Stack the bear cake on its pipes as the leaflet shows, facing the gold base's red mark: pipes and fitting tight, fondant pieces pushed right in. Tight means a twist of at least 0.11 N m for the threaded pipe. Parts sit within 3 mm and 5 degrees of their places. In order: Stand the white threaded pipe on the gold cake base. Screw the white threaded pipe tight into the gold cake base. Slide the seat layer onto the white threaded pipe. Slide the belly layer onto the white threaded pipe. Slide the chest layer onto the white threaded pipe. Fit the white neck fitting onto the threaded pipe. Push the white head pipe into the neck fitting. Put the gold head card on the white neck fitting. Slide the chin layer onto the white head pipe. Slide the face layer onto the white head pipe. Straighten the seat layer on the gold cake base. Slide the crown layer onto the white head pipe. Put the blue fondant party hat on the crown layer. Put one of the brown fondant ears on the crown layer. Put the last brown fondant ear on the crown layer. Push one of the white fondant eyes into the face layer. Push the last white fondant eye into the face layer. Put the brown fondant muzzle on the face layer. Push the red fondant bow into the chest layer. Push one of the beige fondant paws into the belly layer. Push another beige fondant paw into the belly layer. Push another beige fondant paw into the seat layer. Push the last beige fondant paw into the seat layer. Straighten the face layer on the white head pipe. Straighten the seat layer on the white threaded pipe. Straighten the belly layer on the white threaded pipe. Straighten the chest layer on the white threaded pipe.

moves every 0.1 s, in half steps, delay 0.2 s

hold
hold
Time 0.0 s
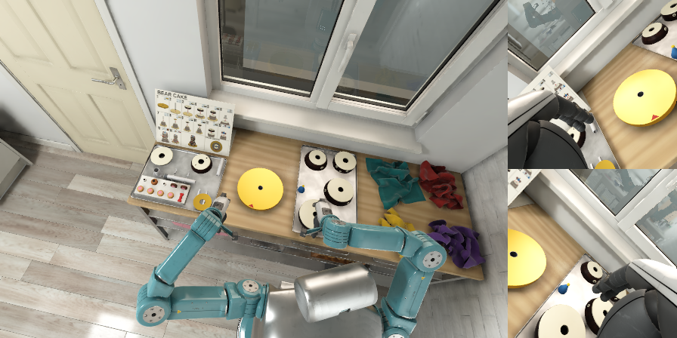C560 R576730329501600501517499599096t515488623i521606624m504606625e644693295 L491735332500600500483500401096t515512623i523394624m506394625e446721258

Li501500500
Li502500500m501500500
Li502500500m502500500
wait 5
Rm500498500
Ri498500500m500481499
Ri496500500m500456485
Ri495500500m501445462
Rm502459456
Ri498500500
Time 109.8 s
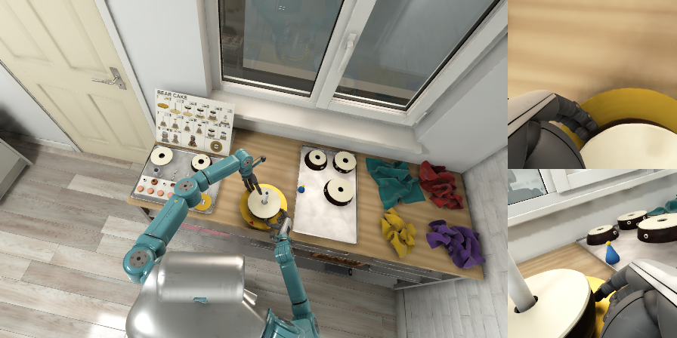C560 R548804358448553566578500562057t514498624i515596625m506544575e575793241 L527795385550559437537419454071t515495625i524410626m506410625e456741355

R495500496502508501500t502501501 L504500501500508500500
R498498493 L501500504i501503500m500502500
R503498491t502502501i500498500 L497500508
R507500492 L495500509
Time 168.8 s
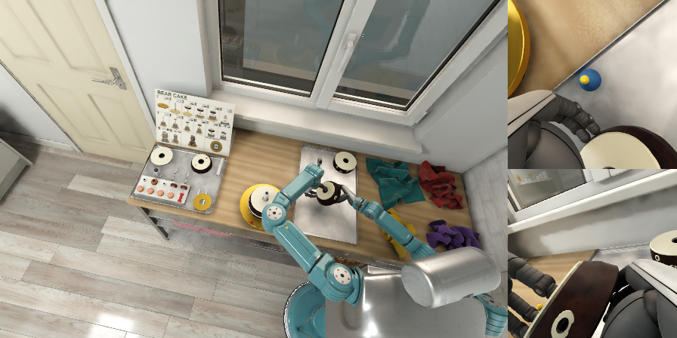C560 R617796386413549505507503600044t515507624i515587625m506544574e709779308 L607793386577563492563423499058t515488624i524415625m507415625e540740332

R497478501504500531500e508506494 L505462498506498532500i500501500
R497482501504498531500e507502498 L507464498504498531500t500501500i500499500m500504500
R499480502504498529500e508496501 L509464499504498529500t500495500i500502500m500501500
R504472501504502525500e508496501 L511460500503500527500t500492500i500504500m500502500
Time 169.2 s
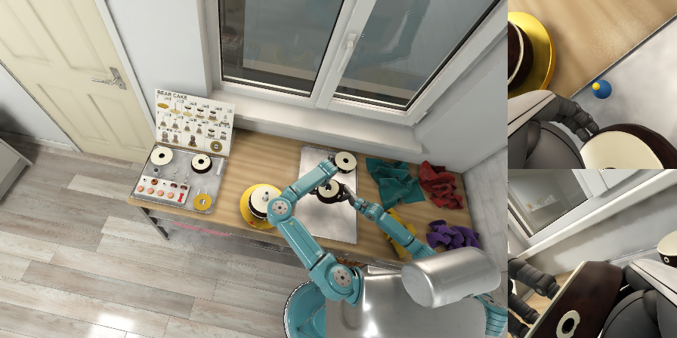C560 R616790385404528505505502600044t515507624i515587625m506544574e711781307 L607785386562579495578438497060t516489624i523414625m507414625e544735336

R506462500503504522500e508502496 L513454500502502524500
R515448501503504516500e501516485 L520446505503504516500t499503500m500502500
R524438504502508507500e494524475 L527438508502508507500e533452516
R530430504501512503500e490526473 L535432508501512503500i501502500e534434512
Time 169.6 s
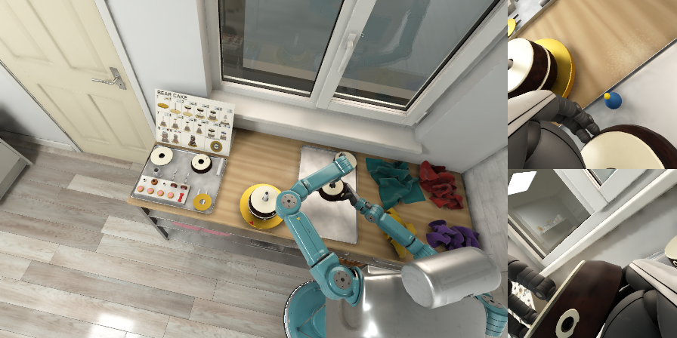C560 R617781386401509507507500600044t515507624i515587625m506544574e713782306 L609775386545589497589455494052t516483624i523416625m507416625e553727343

R539428503500514500500i501500499e488522474 L539428510499514502500t500503500e539428510
R549426507500518500500e487520476 L548428513500518500500e550432509
R557426508502522501500 L557426518500520500500e561436509
R565434508502524501500i501500500 L567430520500524500500e573448511
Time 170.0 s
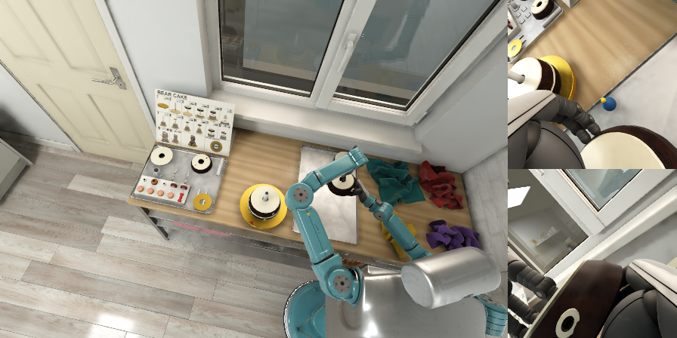C560 R625768387402509515515500599043t515507624i515586625m506544574e712785302 L616762388543590493589456487056t515488624i524418625m507417625e559717344

R571444510500526500500e500510487 L575440521502526501500i499501500e581462510
R578462513499530502500i500500501e520502490 L583458523502528501500i499500500e590476509
R581482510501532503500e538500488 L589476525502530501500
R577508511500528500500e536508481 L586504522500530500500
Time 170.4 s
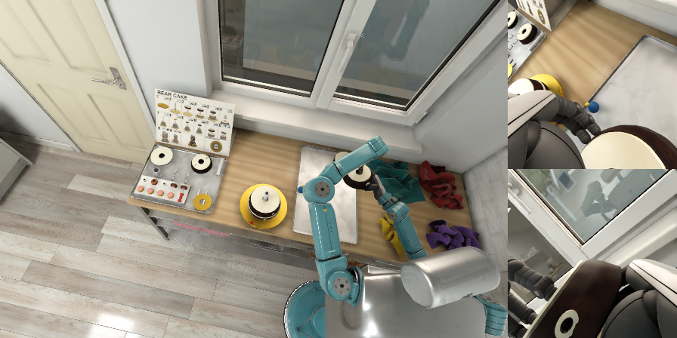C560 R639755390406508534534500594044t515507624i516587625m506544574e710789298 L631748392541590486585457471057t515489624i524418625m507417625e574705346

R564524510500524500500t502500500e516516474 L574524520500526500500
R542526507500516500500 L552530514502518501500
R523522502502510501500 L533526510502510501500
R508512501 L516514504
